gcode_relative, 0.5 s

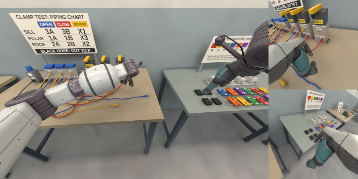R 540 -393 258, 14 17 -98, 50 -86 -8, 60, tips 22 3 153, 21 113 154, 9 54 92. L 831 1 77, 20 -25 -95, -66 -75 6, 13, tips 24 -35 133, 26 -82 135, 8 -54 93. Base. Head -4 40. Camera 227 -6 531, 76 -5 -64, -7 -100 0

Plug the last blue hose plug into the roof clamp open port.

T1 G91 G1 X0.0 Y0.0 Z0.0 A0.0 B0.0 C0.0 S60.7
T2 G91 G1 X-35.2 Y-30.8 Z-4.8 A0.9 B-2.3 C-20.5 S12.9
